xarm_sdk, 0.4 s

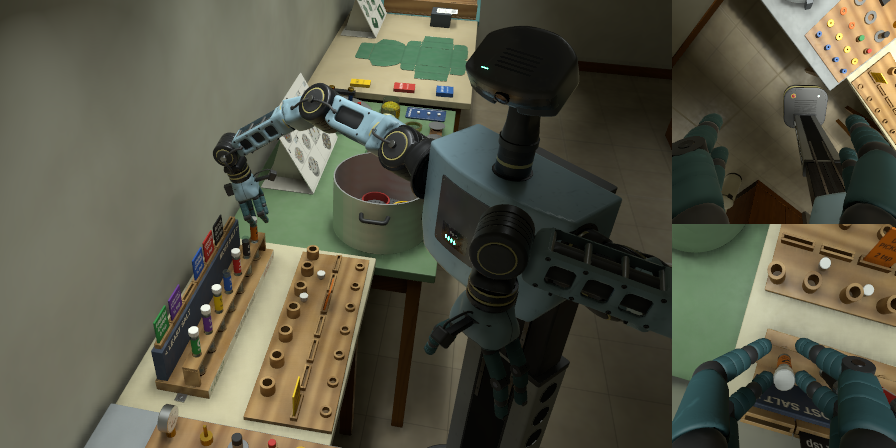R 169 -694 175, -25 15 -96, 51 86 0, 21, tips 19 -19 131, 19 18 131, -19 18 131, -19 -18 131. L 350 216 526, 0 0 -100, 0 -100 0, 112, tips 19 66 131, 19 -66 131, -19 -66 131, -19 66 131. Base. Camera 853 563 1189, -49 -64 -59, -81 59 2
right.set_servo_cartesian([169.1, -694.5, 175.4, -179.9, -17.1, 149.4])
right.set_gripper_position(161)
right.move_thumb(18.7, -18.9, 130.7)
right.move_index(18.6, 18.4, 131.0)
right.move_middle(-18.6, 18.4, 130.9)
right.move_ring(-18.6, -18.3, 130.6)
left.set_servo_cartesian([350.1, 215.5, 525.9, -179.9, 0.1, 0.1])
left.set_gripper_position(850)
left.move_thumb(18.6, 66.1, 131.0)
left.move_index(18.6, -66.1, 131.0)
left.move_middle(-18.6, -66.1, 131.0)
left.move_ring(-18.6, 66.1, 131.0)
base.move(0.0, 0.0, 0.0)

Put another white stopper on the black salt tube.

right.set_servo_cartesian([167.1, -691.4, 197.7, -179.9, -17.0, 149.4])
right.set_gripper_position(223)
right.move_thumb(18.7, -23.0, 130.7)
right.move_index(18.6, 22.7, 131.0)
right.move_middle(-18.6, 22.4, 129.9)
right.move_ring(-18.6, -23.2, 130.9)
left.set_servo_cartesian([350.1, 215.6, 525.9, -180.0, 0.1, 0.1])
base.move(-0.1, -0.1, 0.0)
